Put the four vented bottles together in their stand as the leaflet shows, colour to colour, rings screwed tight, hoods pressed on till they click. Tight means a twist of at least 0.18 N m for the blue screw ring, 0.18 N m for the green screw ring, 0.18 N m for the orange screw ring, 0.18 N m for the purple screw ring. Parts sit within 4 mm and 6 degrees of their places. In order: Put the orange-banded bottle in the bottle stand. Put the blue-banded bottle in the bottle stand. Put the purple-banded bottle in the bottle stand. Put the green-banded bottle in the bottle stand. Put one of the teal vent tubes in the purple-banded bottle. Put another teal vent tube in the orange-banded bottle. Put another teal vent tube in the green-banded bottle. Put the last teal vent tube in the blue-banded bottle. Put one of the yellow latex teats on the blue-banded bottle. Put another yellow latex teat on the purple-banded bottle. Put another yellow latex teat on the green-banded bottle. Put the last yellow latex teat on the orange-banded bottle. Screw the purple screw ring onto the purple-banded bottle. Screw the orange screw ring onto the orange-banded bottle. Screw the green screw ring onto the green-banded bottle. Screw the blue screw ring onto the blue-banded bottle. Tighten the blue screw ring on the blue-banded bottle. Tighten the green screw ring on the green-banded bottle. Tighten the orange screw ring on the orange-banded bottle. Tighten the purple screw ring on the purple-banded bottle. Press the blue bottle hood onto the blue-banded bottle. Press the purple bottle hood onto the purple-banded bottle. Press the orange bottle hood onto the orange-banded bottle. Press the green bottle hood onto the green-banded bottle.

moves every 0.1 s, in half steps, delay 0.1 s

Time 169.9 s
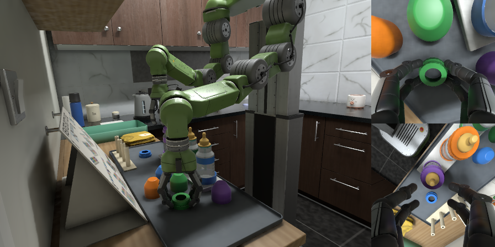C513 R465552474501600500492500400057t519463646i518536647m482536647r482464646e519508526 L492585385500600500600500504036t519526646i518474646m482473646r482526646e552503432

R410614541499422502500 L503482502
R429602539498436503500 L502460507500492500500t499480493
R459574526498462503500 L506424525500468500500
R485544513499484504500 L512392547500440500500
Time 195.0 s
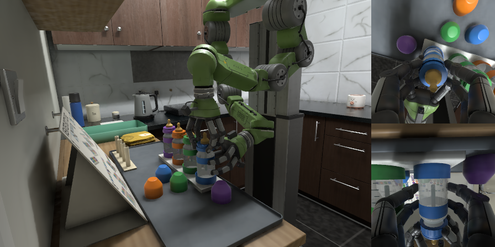C513 R513570412416528454548500412047t518469646i518532646m482532646r482469646e550526512 L512555411500600500431500573036t519526646i518474646m482474646r482526646e576507453

Rt500522493r500531489 L500498503500602500500
L500500503500616500500t499483494i500525491m500524492r500475491
L500500503500618500500t499480493i500528489m500527490r500472489
L500498503500618500500t499478492i500531488m500530488r500469488
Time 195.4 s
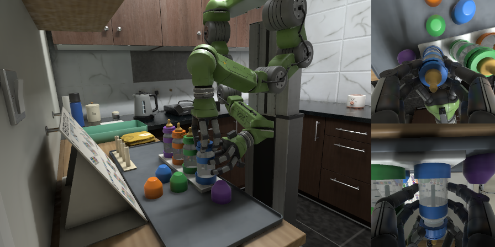C513 R513570412416528454548500412047t518469646i518532646m482532646r482469646e550526512 L513555411500600500496500600037t519526646i518474646m482474646r482526646e575510453

L500498503500618500500
L500500503500620500500
L500500503500620500500
L500498503500618500500
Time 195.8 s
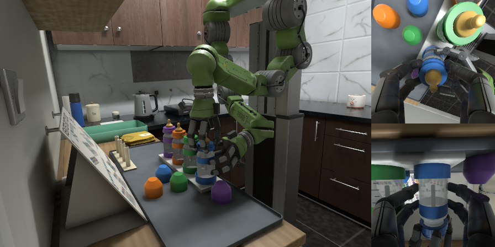C513 R513570412416528454548500412047t518469646i518532646m482532646r482469646e550526512 L513555411500600500573500568036t519526646i518474646m482474646r482526646e575514452

L500498503500618500500e497504498
L500498503500618500500e498500499
L500500503500618500500e498500499
L500500503500618500500e498500499
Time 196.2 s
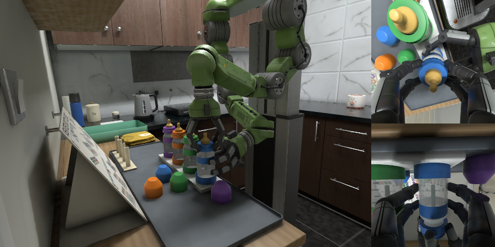C513 R513570412416528454548500412047t518469646i518532646m482532646r482469646e550525512 L513555411500600500599500489036t519526646i518474646m482474646r482526646e575515452

L500498503500618500500e498496499
L500498503500618500500
L500500503500618500500e498502499
Re500504500 L500500503500620500500e500496500
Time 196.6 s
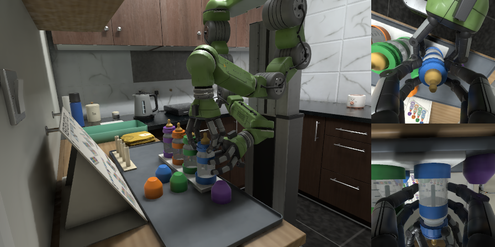C513 R513570412416528454548500412047t518469646i518532646m482532646r482469646e550525512 L512556411500600500557500418036t519526646i518474646m482474646r482526646e574515452

L500498503500620500500
L500498503500618500500e498502499
L500498503500610500500e498500499
L500498503500594500500t499481493i501528489m501527490r501473490
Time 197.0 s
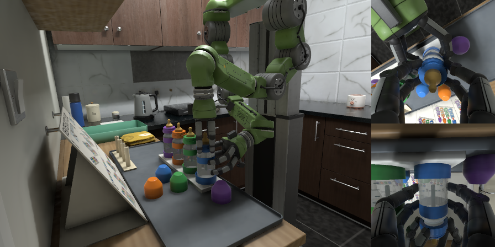C513 R513570412416528454548500412047t518469646i518532646m482532646r482469646e550525511 L512556411500600500476500403036t519526646i518473646m482474646r482526646e574515452

Re500504503 L500500503500576500500t499479492i501532487m501530488r501470488e500500500
R502498501499498502500 L500498503500558500500i501532487m501529489r501470488
R503498502i500464487m500466487r500530490 L502498504500540500500i501533487m501529489r501469488
Li501532487m501528489r501469488
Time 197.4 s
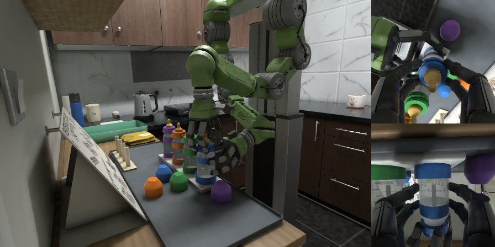C513 R513570412415528456546500411049t518469646i518534647m482534647r482470646e551525510 L512556411500600500434500425036t520525645i518473646m482475646r482526646e574515452

L500498503500510500500
Li501533487m501528489r501469488
Li501533487m501528489r501469488
Rt500512498i500479495m500479495r500517496 Lt499489497i501519494m501516495r501482495
R503500502t500501500i500498500m500498500r500502500 Lt500499500i500502500m500502500r500498500
R505500504t500499500i500501500m500501500r500499500 L500496503t500501500i500499500m500499500r500501500
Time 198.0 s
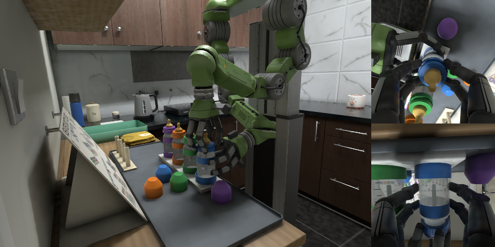C513 R513570412414528457545500411050t519469646i518535648m482535648r482469646e551525510 L512556411500600500432500427037t521525646i518472646m482475646r482526646e575515452

Rt500499500i500501500m500501500r500499500 Lt499501500i500499500m500498500r500501500
R506500505t500499500i500502500m500501500r500499500 L500490503t499501500i500499500m500498500r500501500
R514498508t500498500i500502500m500502500r500499500e499504507 L500476503t499502500i500498500m500498500r500502500e498476499
R528498517t500493500i500505499m500505499r500493500e502504507 L500454503500496500500t499508500i500493500m500493500r500508500e500454500
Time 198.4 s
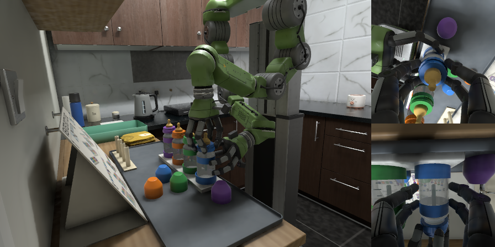C513 R515570413416528454548500412055t519466646i518537648m482537648r482466646e551525512 L512553411500600500430500429042t520528646i518469647m482471646r482528646e574513452

R545498527i500504499m500504499r500492500e510510520 L501428506500484500500t499508500m500492500e498436499
R551498529t500495501m500502499r500495500e512510520 L498422509500458500500t499506500i500496500m500494500e496438499
R539500525e509506515 L496442515500424500500e496454499
R520498520e504504511 L492468519500400500500e494474501
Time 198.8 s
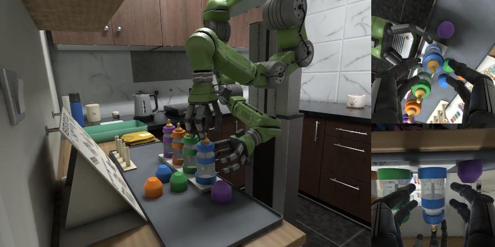C513 R523570417416527454548500412065t519460646i518541647m482541647r482459646e553527516 L512541412500600500446500416055t519536646i518464647m482465646r482535646e574501452

R501500521e496508518 L490488520501388498500e496490502
R485498532 L488498519501384498500
R471498551 L490500520500384500500e496502502
R463498567 L491498521500384500500
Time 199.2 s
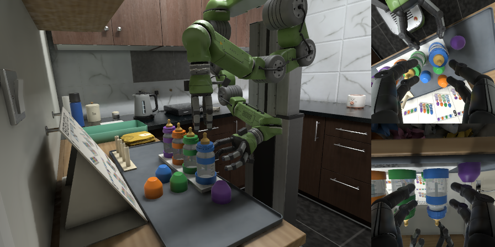C513 R522570424416528454548500412065t519459647i518541647m482541647r482459646e551530523 L510539416500600500534500406056t519536646i518464647m482464646r482536646e573500453

R462500574 L491496521500384500500e498506503
R467498565 L493498522500384500500e496506502
R477500546i500499500 L491500521500384500500e498506503
R488498526 L491498518500384500500e496502502
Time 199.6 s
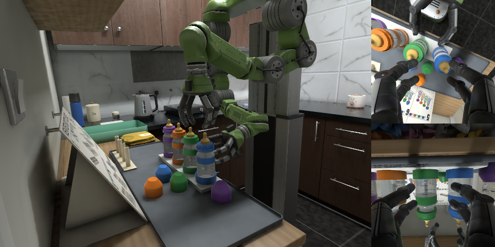C513 R515570436416528454548500412065t519459647i518541647m482541647r482459646e545534537 L508538420500600500588500453056t519536646i518464647m482464646r482536646e573500453

L492500517502384501500e498502503
Re499492502 L492500517502384501500e499498504
L492498519500384500500e498498503
L492498519500386500500e498500503
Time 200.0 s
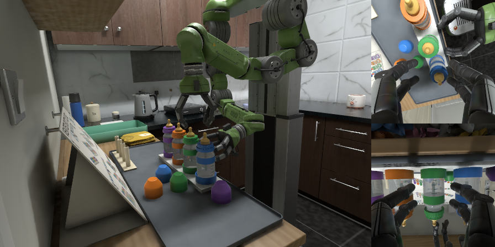C513 R514570438416528454548500412065t519459647i518540647m482541647r482459646e545533538 L506538423500600500594500535056t519536646i518464647m482464646r482536646e572500454

L491498521499384502500e499500504
R500498503 L491498521500384500500e496500502
L492498519500384500500e496502502
L492498519500384500500e498500503
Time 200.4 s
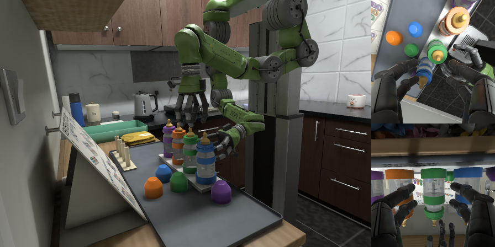C513 R514570438416527454548500412065t519459647i518540647m482541647r482459646e545534538 L504538427500600500537500593056t519536646i518464647m482464646r482536646e571500455

L492498519500384500500e498496503
Re500498500 L494498518500396500500e499492504
L493500515500418500500e499492502
L497500510500444500500
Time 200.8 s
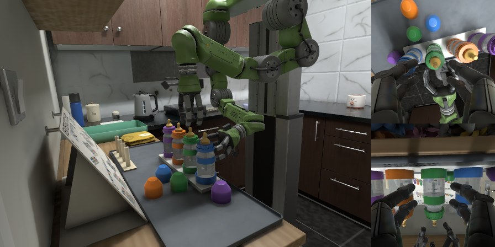C513 R514570438416527454548500412065t519459647i518540647m482541647r482459646e545533538 L502538430500600500461500592056t519536646i518464647m482464646r482536646e571499455

L498498506499474502500
L502498504
hold
L502498501500500500500
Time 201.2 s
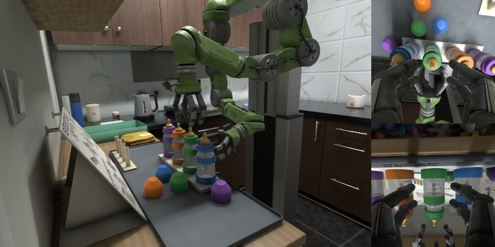C513 R514570438416527454548500412065t519459647i518540647m482541647r482459646e545533538 L501538431500600500445500584056t519536646i518464647m482464646r482536646e571498455

hold
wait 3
R502500501
hold
hold
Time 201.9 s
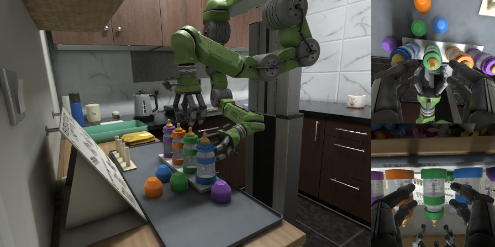C513 R514570438416527454548500412065t519459647i518540647m482541647r482459646e545533538 L501538431500600500445500584056t519536646i518464647m482464646r482536646e571498455

R491498495 L503516502
R480498490 L503536502
R462498480 L503554502
R451500475 L502558501
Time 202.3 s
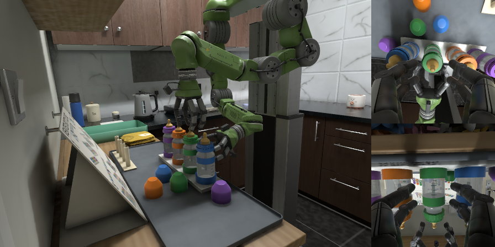C513 R509570435416527454548500412065t519459647i518540647m482541647r482459646e545533537 L501545431500600500445500584056t519536646i518464647m482464646r482536646e572502456

R457500477 L502552501
R473498486t500503500i500497500m500497500r500503501 L502540501t499498500i500503500m500502500r500497500
R488498496t500508500i500492500m500492500r500509501 L503524502t499492500i500508500m500508500r500492500
R497498500t500512500i500488500m500488500r500512500 L502514504t499489500i500512500m500511500r500488500
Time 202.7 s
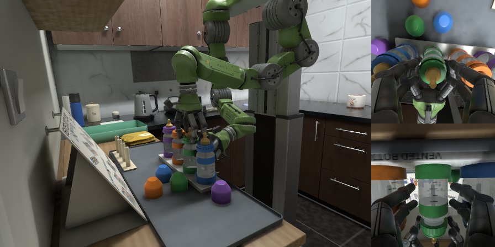C513 R503570432416528454548500412055t519464647i518536647m482536647r482464647e544533534 L501554431500600500445500584047t518531646i518468647m482468646r482532647e573507456

Rt500512500i500488500m500488500r500512500 L502506504t500489500i500511500m500512500r500489500
Rt500503499i500494499m500495499r500505499 Lt500497500i500507499m500506499r500494499
Rt500512496i500481495m500482495r500518495 Lt500489496i500520493m500519494r500483494
Rt500521493i500469489m500470489r500530489 Lt500480492i500531487m500530488r500471488
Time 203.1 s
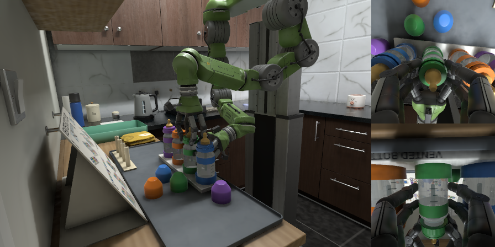C513 R503570432416528454548500412051t519467647i518533647m482533647r482467647e544533534 L502555431500600500445500584040t518528646i518472647m482472646r482527647e573507456

Rt500524492i500466487m500467488r500534487 Lt500478492i500532487m500531488r500469488
Rt500523493i500467488r500533488 L502498501500508500500r500470488
Ri500468489 L502498501500548500500t499480493
Rr500532489 L500498503500590500500
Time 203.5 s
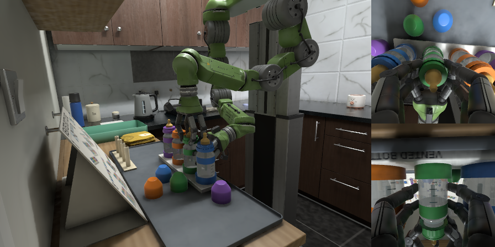C513 R502570431416528454548500412047t519468646i518532646m482531646r482469646e544533534 L502555431500600500457500590037t519527645i518473646m482473646r482526646e573508456

L500500503500612500500
L500500503500616500500
L500500503500616500500
L500498503500616500500
